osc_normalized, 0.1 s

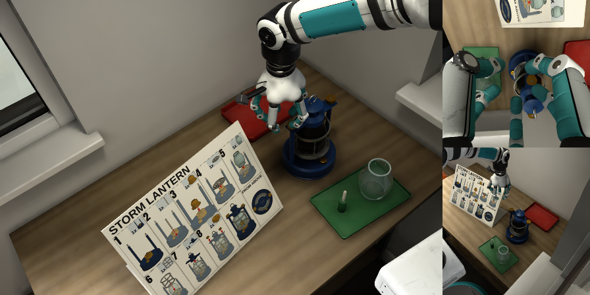R 561 148 319, 0 0 -100, 61 -80 0, 49, tips 0 -36 147, 30 -10 147, 18 25 147, -18 25 147, -30 -10 147. Base. Camera 9 518 1065, 58 -22 -78, -49 -87 -12

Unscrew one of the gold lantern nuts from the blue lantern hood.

[0.011, -0.021, -0.011, 0.002, -0.002, -0.129, 0.63, 0.000, 0.021, 0.000, -0.020, 0.008, 0.000, -0.006, -0.005, 0.001, 0.006, -0.009, 0.000, 0.019, 0.008, 0.000, 0.000, 0.000, 0.000]
